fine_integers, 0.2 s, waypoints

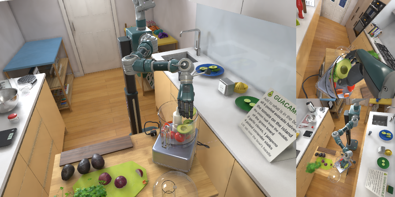R 53 -775 284, 8 -7 -99, -52 -85 1, 74, tips 14 2 124, 21 92 125, 4 91 125, -12 88 122, -28 89 109. Base. Camera -342 -1436 886, 22 80 -56, 95 -31 -7
5303,-77475,28389,29810,-8398,1498,7417,1374,216,12442,2147,9166,12547,436,9100,12520,-1224,8762,12155,-2760,8932,10879,0,0,0

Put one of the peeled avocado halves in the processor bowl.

5324,-77437,26058,29803,-8396,1514,5910,1575,1615,12542,2035,8129,12547,387,8708,12476,-1230,8820,12155,-2760,8935,10878,-1,-7,-3
